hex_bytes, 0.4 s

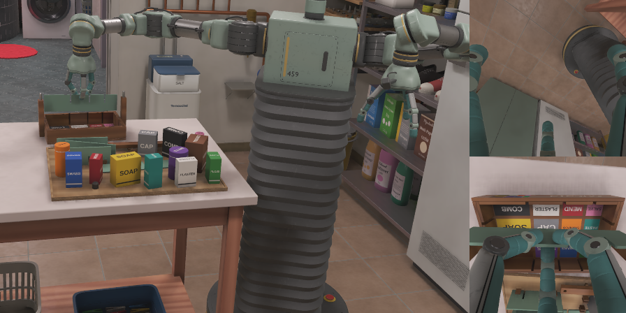R -474 641 2067, -4 99 10, 99 6 -14, 10, tips 0 -15 147, 13 8 147, -7 4 145. L 444 473 1515, 0 100 0, -99 0 13, 142, tips 0 82 147, 71 -41 147, -71 -41 147. Base. Camera 1648, 3 37 93, 100 -8 0

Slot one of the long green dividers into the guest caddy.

7F08058748318927B3FFF800800800800800800800800800800800800800800800000800800800800800800800800800800800800
